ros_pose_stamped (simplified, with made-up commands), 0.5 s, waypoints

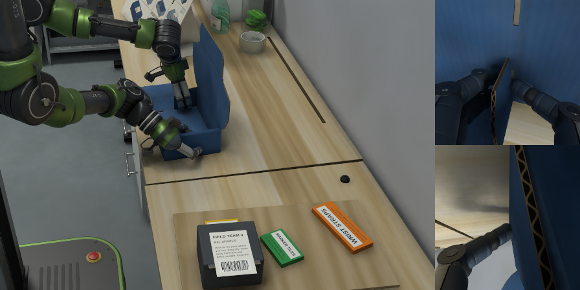R 456 -32 27, 75 14 -64, -13 99 7, 6, tips 0 -1 140, 12 22 145, -12 22 144. L 459 199 18, 23 -19 -95, -3 98 -20, 2, tips 0 11 141, 12 -8 143, -12 -7 145. Base. Camera 221 -1194 922, 19 78 -60, 98 -21 3
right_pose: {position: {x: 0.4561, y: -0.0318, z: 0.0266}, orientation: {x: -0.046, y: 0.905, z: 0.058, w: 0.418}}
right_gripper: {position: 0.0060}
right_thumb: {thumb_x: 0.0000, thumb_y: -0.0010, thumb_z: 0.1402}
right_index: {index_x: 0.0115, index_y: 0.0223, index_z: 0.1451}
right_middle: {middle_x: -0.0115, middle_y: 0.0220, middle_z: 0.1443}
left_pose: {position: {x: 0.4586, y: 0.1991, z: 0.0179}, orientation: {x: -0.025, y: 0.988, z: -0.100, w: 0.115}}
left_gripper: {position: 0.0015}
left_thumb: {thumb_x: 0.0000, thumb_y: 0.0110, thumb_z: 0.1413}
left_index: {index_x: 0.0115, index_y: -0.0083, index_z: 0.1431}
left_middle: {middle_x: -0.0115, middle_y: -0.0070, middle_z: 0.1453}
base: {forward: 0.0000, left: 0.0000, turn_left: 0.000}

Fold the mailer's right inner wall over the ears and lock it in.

right_pose: {position: {x: 0.4561, y: -0.0303, z: 0.0302}, orientation: {x: -0.043, y: 0.906, z: 0.048, w: 0.419}}
right_gripper: {position: 0.0000}
right_thumb: {thumb_x: 0.0000, thumb_y: 0.0193, thumb_z: 0.1296}
right_index: {index_x: 0.0115, index_y: 0.0026, index_z: 0.1387}
right_middle: {middle_x: -0.0115, middle_y: 0.0075, middle_z: 0.1395}
left_pose: {position: {x: 0.4569, y: 0.1997, z: 0.0718}, orientation: {x: -0.016, y: 0.981, z: -0.108, w: 0.162}}
left_gripper: {position: 0.0330}
left_thumb: {thumb_x: 0.0000, thumb_y: 0.0269, thumb_z: 0.1460}
left_index: {index_x: 0.0115, index_y: -0.0212, index_z: 0.1464}
left_middle: {middle_x: -0.0115, middle_y: -0.0222, middle_z: 0.1461}
base: {forward: 0.0000, left: 0.0002, turn_left: 0.000}
